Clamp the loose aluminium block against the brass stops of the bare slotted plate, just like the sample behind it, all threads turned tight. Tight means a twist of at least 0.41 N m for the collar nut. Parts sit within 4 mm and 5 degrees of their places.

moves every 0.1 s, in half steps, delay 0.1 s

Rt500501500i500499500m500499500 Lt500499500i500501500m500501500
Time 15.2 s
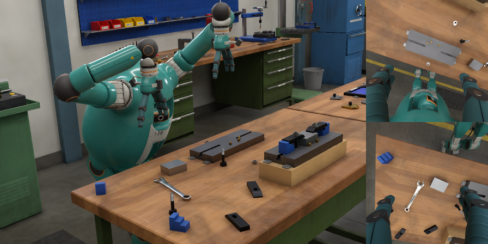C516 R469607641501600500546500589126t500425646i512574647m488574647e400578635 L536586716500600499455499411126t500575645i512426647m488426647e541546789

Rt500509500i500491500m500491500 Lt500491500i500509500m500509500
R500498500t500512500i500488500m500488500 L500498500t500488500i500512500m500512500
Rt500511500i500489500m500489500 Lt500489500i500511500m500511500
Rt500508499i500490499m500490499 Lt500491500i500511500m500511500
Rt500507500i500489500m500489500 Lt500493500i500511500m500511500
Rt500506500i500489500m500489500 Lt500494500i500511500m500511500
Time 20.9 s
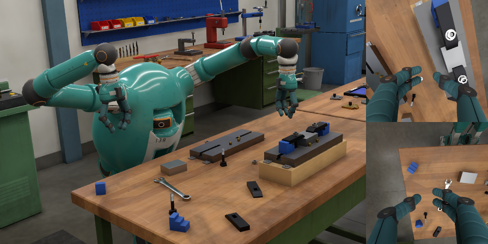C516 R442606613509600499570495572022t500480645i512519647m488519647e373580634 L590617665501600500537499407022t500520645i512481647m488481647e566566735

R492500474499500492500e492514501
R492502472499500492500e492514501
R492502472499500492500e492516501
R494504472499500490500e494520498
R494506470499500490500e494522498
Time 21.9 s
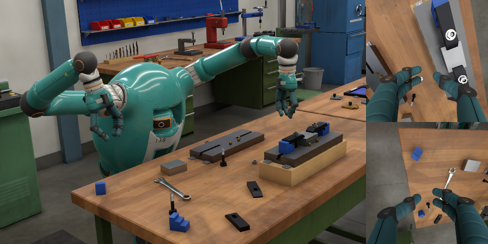C516 R440608598527596500566482573022t500480645i512519647m488519647e371591633 L590617665501600500537499407022t500520645i512481647m488481647e566566735

R506518466499494488500e505532490
R510520465501494488500e509534487
R514518467501494488500e513530485
R518522467501492490500e519528483
R524520468499492490500e523528480
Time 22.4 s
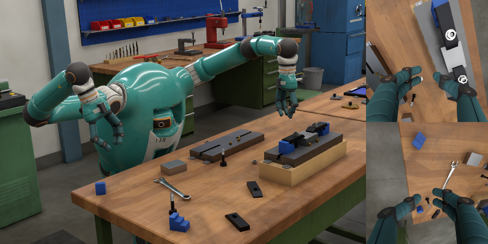C516 R443613589537593502560475576022t500480645i512519647m488519646e374599629 L590617665501600500537499407022t500520645i512481647m488481647e566566735

R526522470499490490500e523530480
R532518472499488490500e527522480
R538522471499488490500e533522478 Le502506498
R542520473497488492500e537524477
R548514475495486492500e539512477
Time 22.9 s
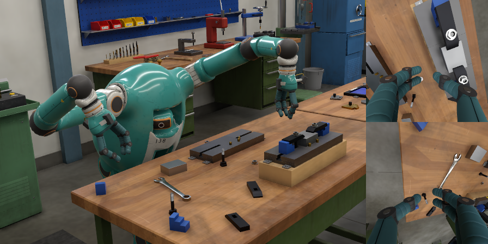C516 R452618581544589506549470582022t500480645i512519647m488519646e382605623 L590617665501600500537500407022t500520645i512481647m488481647e566566735

R551516478496486494500e542514477
R555512478496484494500e546510477
R557506480494484494500e545500479
R557504484494484496500e545496481
R559498486492484497500e549494481
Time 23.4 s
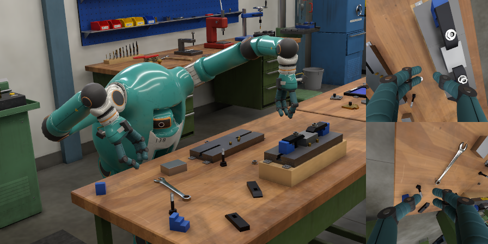C516 R467621575547588509534472590022t500480645i512519647m488519647e395606617 L590617665501600500537500407022t500520645i512481647m488481647e566566735

R561496488490484499500e549490483
R559494490490482499500e547484485
R558494492490482501500e547482487
R554494492488480503500e547480489
R550496495488478507500e549476491
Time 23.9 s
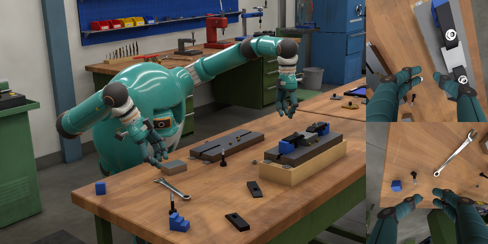C516 R483620573545589509518481596022t500480645i512519647m488519647e408602613 L590617665501600500537500407022t500520645i512481647m488481647e566566735

R540500495491476509500e548474493
R532506498491472513500e548474495
R522508498491472515500e542474497
R516506499491472515500e540472497
R512502495491472515500e536472501
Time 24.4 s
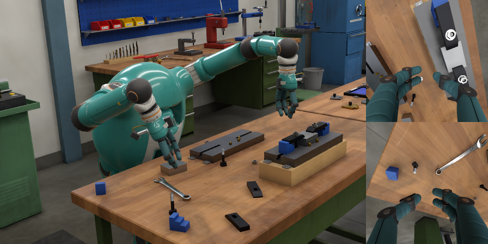C516 R491621572532594511495490599022t500480645i512519647m488519647e421595612 L590617665501600500537500407022t500520645i512481647m488481647e566566735

R508498495491474515500e534468502
R504494496491476515500e532468502
R502488494493478515500
R500486494493480513500e528472504
R498484494493482513500e523468506 Le500500500
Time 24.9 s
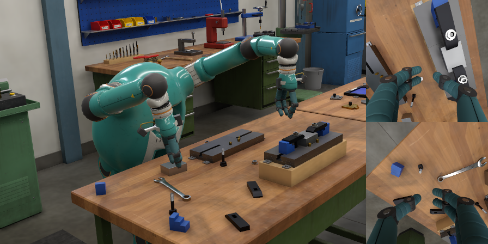C516 R492620571519598510476495597022t500480645i512519647m488519647e430587613 L590617665501600500537499407022t500520645i512481647m488481647e566566735

R495480492491482513500e521470509
R494482494493484513500e523478506
R493476492495486508500e517472509
R493480492495488508500e515474509
R494480494495490508500e513476509
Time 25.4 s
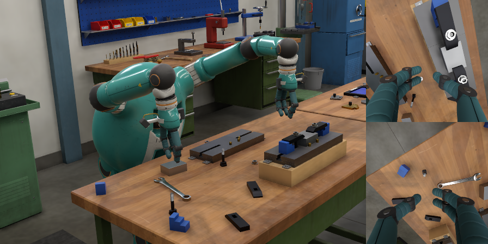C516 R490614569507600505461498592022t500480645i512519647m488519647e435580615 L590617665501600500537500407022t500520645i512481647m488481647e566566735

R494480496495492508500
R492482495494494506500
R494484494496494504500
R494488496498494504500
R496490498498496504500e504486506
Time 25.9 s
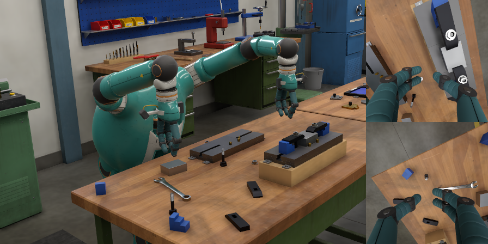C516 R488610567502600501456500590022t500480645i512519647m488519647e437576617 L590617665501600500537499407022t500520645i512481647m488481647e566566735

R498492500498498502500
R498496500
hold
L500500500
hold
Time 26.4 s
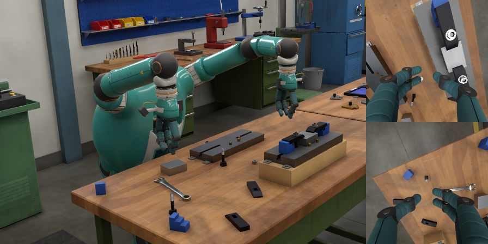C516 R487609567500600500454500589022t500480645i512519647m488519647e437575617 L590617665501600500537500407022t500520645i512481647m488481647e566566735

hold
R500510500
R500524500
R500546500
R500564498
R498576498
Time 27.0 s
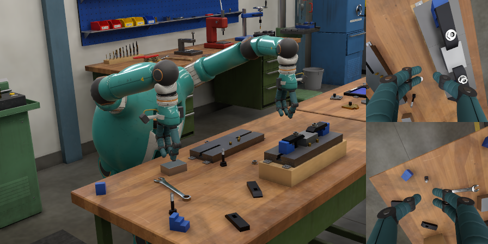C516 R487618567500600500454500589022t500480645i512519647m488519647e434579615 L590617665501600500537499407022t500520645i512481647m488481647e566566735

R500580500
R500580500
R500572500e486522495
R498554500
R500532500
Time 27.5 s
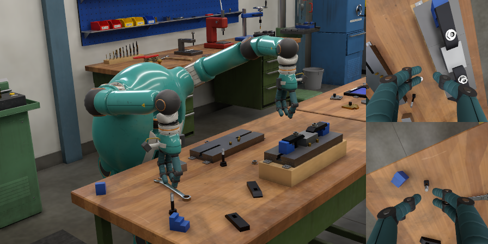C516 R487637567500600500455500589022t500480645i512519647m488519647e429586613 L590617665500600500537500407022t500520645i512481647m488481647e566566735

R500514500
hold
hold
R504506502
R508516503
R508530501
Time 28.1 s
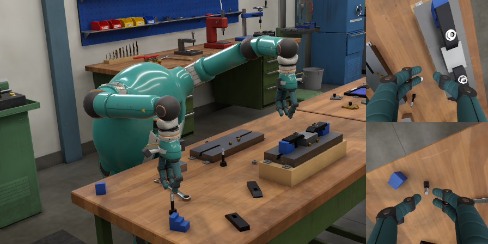C516 R488640568500600500455500589022t500480645i512519647m488519647e429588613 L590617665501600500537499407022t500520645i512481647m488481647e566566735

R504540500
R500546500
R500544500
R500532500
R500520500
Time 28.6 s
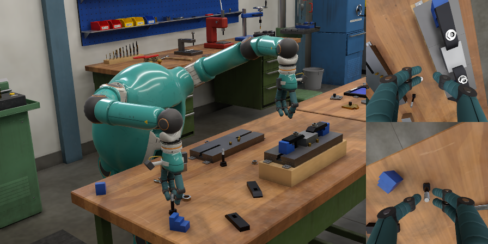C516 R489651568500600500455500589022t500480645i512519647m488519647e429592612 L590617665501600500537500407022t500520645i512481647m488481647e566566735

R500510500
hold
hold
R500500500t500504500i500496500m500496500
Rt500505500i500495500m500495500
Rt500505500
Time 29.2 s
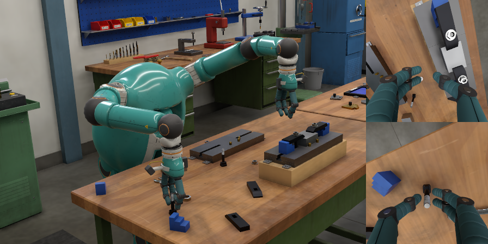C516 R489652568501600500455500589017t500483645i512516647m488516647e429593612 L590617665501600500537499407022t500520645i512481647m488481647e566566735

Rt500505500i500495500m500495500
Rt500505500i500495500m500495500
Rt500505500i500495500m500495500
Rt500505500i500495500m500495500
Rt500505500i500498500m500495500
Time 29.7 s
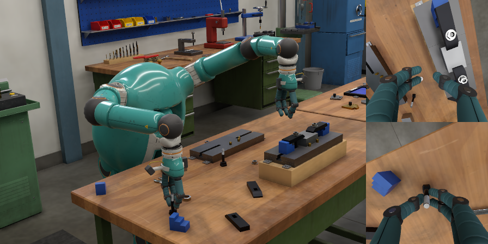C516 R489652568500600500455500589003t500489646i512511647m488509647e429593612 L590617665501600500537499407022t500520645i512481647m488481647e566566735

Rt500499500i500500499m500495500
Rt500502499i500497499m500499500
Rt500505498i500494498m500498499
hold
hold
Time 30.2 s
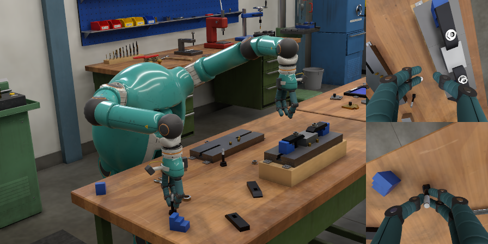C516 R489652568500600500455500589000t500491646i512511647m488506646e429593612 L590617665501600500537500407022t500520645i512481647m488481647e566566735

R500498500i500494498m500499499
R500494500
R500486500
R500480502
R503468510
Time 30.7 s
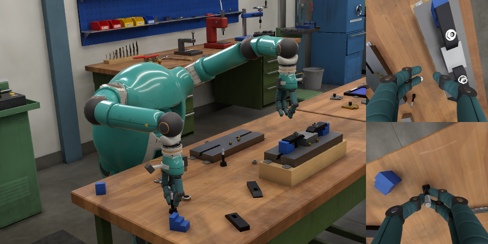C516 R489649568501600500455500589000t500491646i512511647m488504645e429592612 L590617665501600500537500407022t500520645i512481647m488481647e566566735

R504458524500498500500
R510460555502496500500e476474504
R518472587504496500500e470474504 Le500500500
R523486607504496498500e468484504
R524498621506494498500e474488504
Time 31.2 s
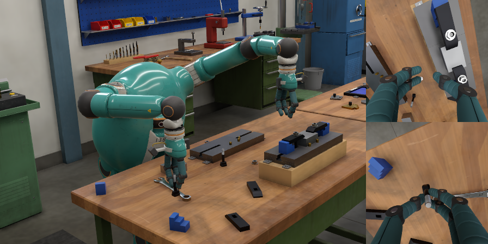C516 R492642585501600502452499588000t500491646i512511647m488504645e423586613 L590617665500600500537500407022t500520645i512481647m488481647e566567735

R525498623506494498500
R525498625506494498500
R525500625506494498500
R525500627508494497500
R525500625508494497500
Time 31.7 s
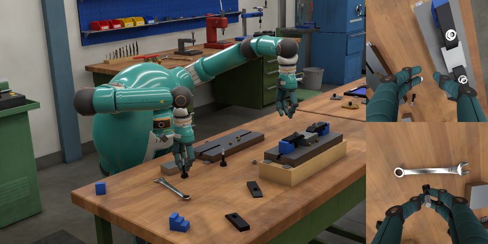C516 R498642619503600506447496585000t500491646i512511647m488504645e421585614 L590617665500600500537500407022t500520645i512481647m488481647e566566735

R525500623506492498500e528492500
R525498625506492498500e540490501
R527498624506494498500e552494502
R527500622508494497500e558496504
R524500619508494497500
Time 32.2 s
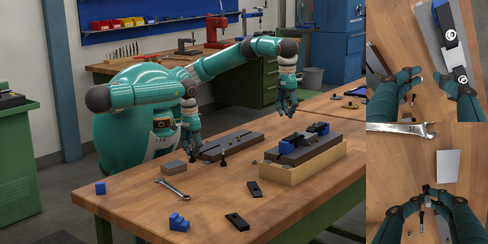C516 R504642655504599512441493581000t500491646i512511647m488504645e433583614 L590617665500600500537500407022t500520645i512481647m488481647e566566735

R522500607506494498500
R518500589504496498500
R510506553504498498500
R504514524
R500526506
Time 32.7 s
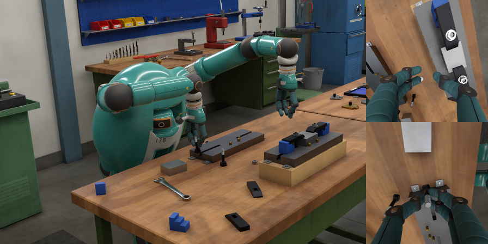C516 R507644672505599515439491579000t500491646i512511647m488504645e446584616 L590617665501600500537500407022t500520645i512481647m488481647e566566735

R500534502
R500528500500498500500
R500518500
R500510500
hold
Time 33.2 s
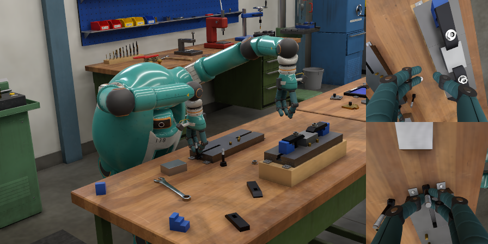C516 R507649672505599515438491578000t500491646i512511647m488504645e446587616 L590617665501600500537499407022t500520645i512481647m488481647e566566735

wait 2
R502498502
R502498504500500498500
R502498506502500496500
R503498508
R502498506
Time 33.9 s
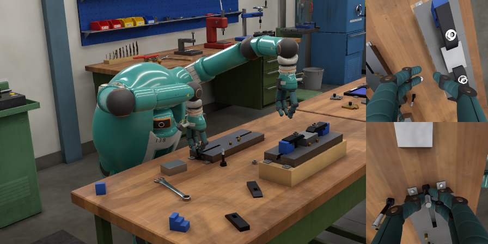C516 R508649673507598516438492578000t500491646i512511647m488504645e447588616 L590617665501600500537500407022t500520645i512481647m488481647e566566735

R504498506
R504500504
R504500504
R504500506e510494505
R507500508498500502500e519490509
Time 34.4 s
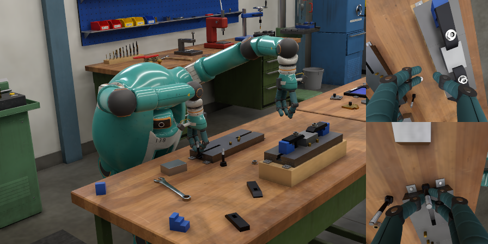C516 R509649674507598516438492578000t500491646i512511647m488504645e448587616 L590617665501600500537500407022t500520645i512481647m488481647e566566735

R509500507494500504500
R509500507494500504500
R509500507494500506500
R507500508494500506500
R507500508494500504500
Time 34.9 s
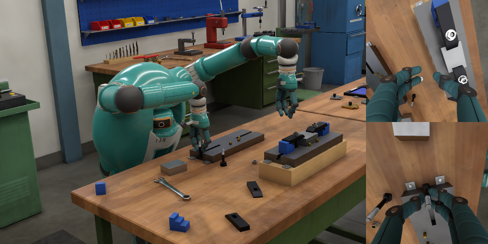C516 R511649677502599511439493579000t500491646i512511647m488504645e455585619 L590617665501600500537500407022t500520645i512481647m488481647e566566735

R509500507494500504500
R506500506494500504500
R504500504496500504500
R502500502
hold
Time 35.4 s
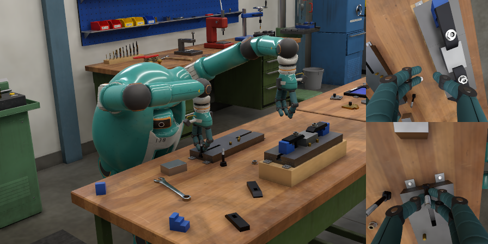C516 R512649678499600507439493579000t500491646i512511647m488504645e460585621 L590617665501600500537500407022t500520645i512481647m488481647e566566735

hold
Rt500502499i500497499
Rt500501500i500499500
R500498500500500502500t500498500i500502500m500502500
R500498500500500506500t500497500i500503500m500503500
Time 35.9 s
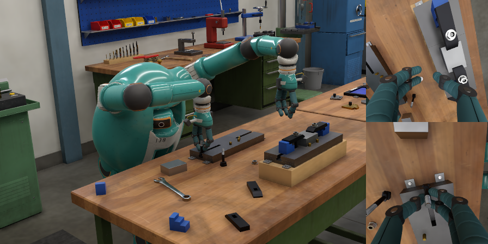C516 R512649678498600507439493579001t500490646i512512648m488505645e460585621 L590617665501600500537499407022t500520645i512481647m488481647e566566735

R498498498503500508500t500496499i500504499m500505500
R492500495503500508500t500492500i500507500m500509501
R483502489i500504499m500509501
R479504489m500508501
R476504496t500498500
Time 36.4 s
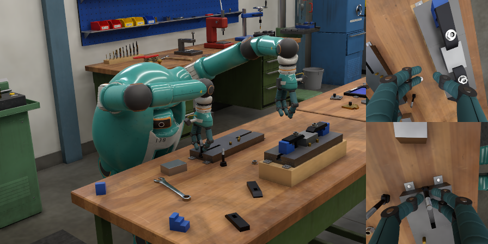C516 R510649676494599508439489579016t500483646i512517647m488514646e458585620 L590617665500600500537499407022t500520645i512481647m488481647e566566735

R476504502
R482504507
R493504513
R503502516
R513500515
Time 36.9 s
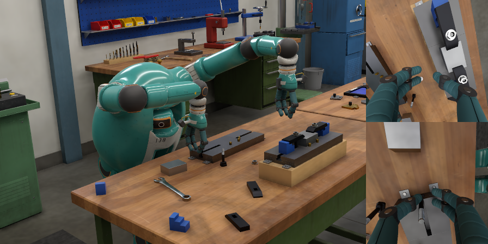C516 R505650678494599508439489579019t500482646i512517646m488517646e457586620 L590617665501600500537500407022t500520645i512481647m488481647e566566735

R524500522
R530500530e539496519
R534500534e544492525
R535500536
R535500536
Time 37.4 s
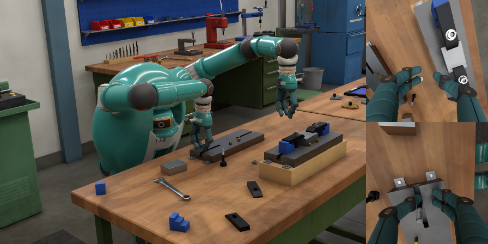C516 R513650686493599508439489579019t500482646i512517646m488517646e468585626 L590616665501600499537499407022t500520645i512481647m488481647e566566736

R534502534
R534500532
R530500530
R522500523
R515500515
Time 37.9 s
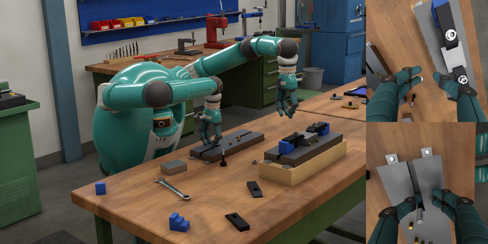C516 R521650694493599508439489579019t500482646i512517646m488517646e477586632 L590617665501600500537500407022t500520645i512481647m488481647e566566735

R509500507
R504500506
R500500500
R496498496
hold
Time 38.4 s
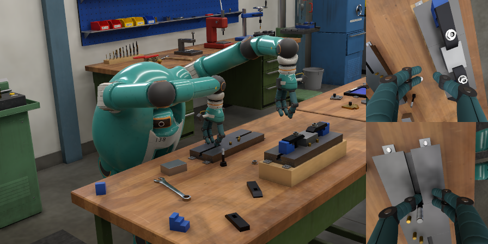C516 R522650695493599508439489579019t500481646i512517646m488517646e478586633 L590617665501600500537500407022t500520645i512481647m488481647e566566736

hold
hold
R500488500
R500470500
R500448500e496466506
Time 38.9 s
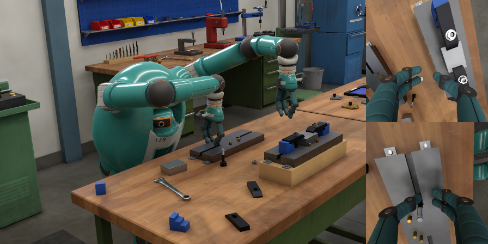C516 R522647695493599509439489579019t500481646i512517646m488517646e477585633 L590617665501600500537500407022t500520645i512481647m488481647e566566736

R500434500e494460504
R496442494500502500500e486468499
R487460487500508500500e479478491 L496498500
R462482467500524500500e454486471 L480504497
R434494446498540500500e422490451 L460502495
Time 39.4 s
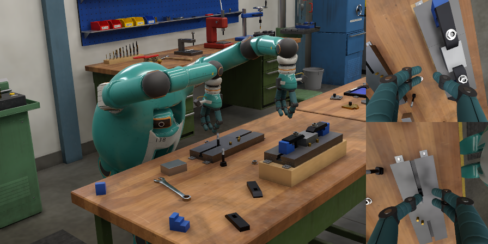C516 R516635690495599509449490586019t500481646i512517646m488517646e471577630 L587617664500600500537500407022t500520645i512481647m488481647e567566736

R415498428498552498500e392486443 L423500491500500500500
R402504419498558500500e370492443 L391514490
R398504415496560500500e356494452 L375528489
R400508415496560500500e351500466 L369548489
R410508410496562500500e350500482 L369554489
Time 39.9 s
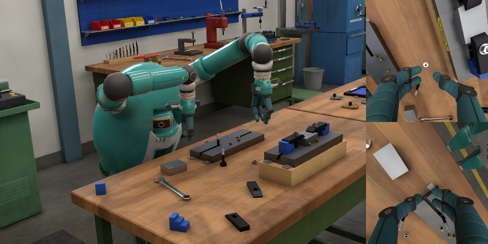C516 R491636668501600508501492600019t500481646i512517646m488517646e436575617 L557625661501600500537499407022t500520645i512481647m488481647e564562736

R415510404496562502500e351504496 L369558487
R415512398496562502500 L375558487
R411514396496560502500 L389554490
R401512403496562502500 L423540493
R392512411496562504500 L458526497
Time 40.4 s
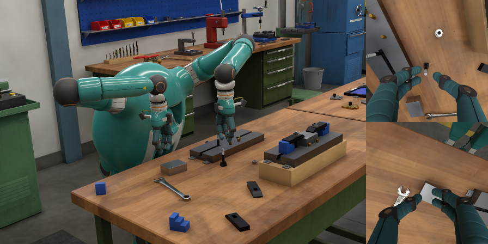C516 R470639643503600504550495586019t500481646i512517646m488517646e397578621 L531637658501600500537499407022t500520645i512481647m488481647e556562727

R384512424496562504500 L482514499
R381512434496562504500
R387512436496560504500e401508581
R391512429496560504500
R401512427498558504500
